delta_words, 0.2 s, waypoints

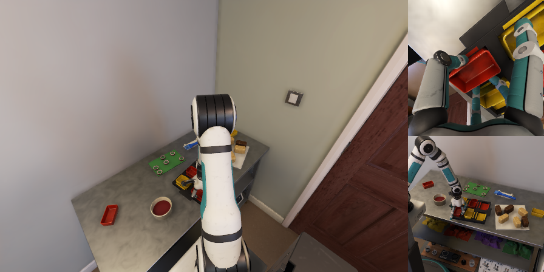R -20 825 533, -9 99 6, 61 1 79, 58, tips 0 -37 147, 97 -31 141, 21 30 147, -21 30 147, -98 -32 141. Base. Camera 866, 0 62 78, 100 0 0

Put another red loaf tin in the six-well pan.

R right 1 down 2 tipaway 1 open 2t500499500i500500500m501501500r500501500l500500500 B500500500
